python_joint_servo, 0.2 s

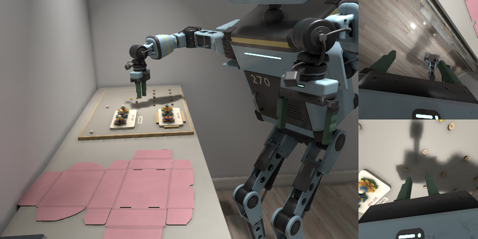R joints 104 99 -84 101 -89 81 -119, 349 -605 69, 0 1 -100, -86 -51 0, 34. L joints 1 121 29 109 115 -79 32, 450 394 214, 0 0 -100, 0 -100 0, 110. Torso joints 386. Base. Camera 1064 824 491, -52 -79 -33, -83 55 -2
right.servo_j([1.807, 1.729, -1.469, 1.754, -1.547, 1.413, -2.085])
right.gripper.move(0.034)
left.servo_j([0.012, 2.110, 0.503, 1.902, 2.008, -1.382, 0.550])
left.gripper.move(0.110)
torso.move(0.386)
base.move(0.000, 0.000, 0.000)

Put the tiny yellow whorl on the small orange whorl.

right.servo_j([1.815, 1.708, -1.491, 1.570, -1.531, 1.401, -2.381])
left.servo_j([0.010, 2.111, 0.503, 1.902, 2.008, -1.381, 0.550])
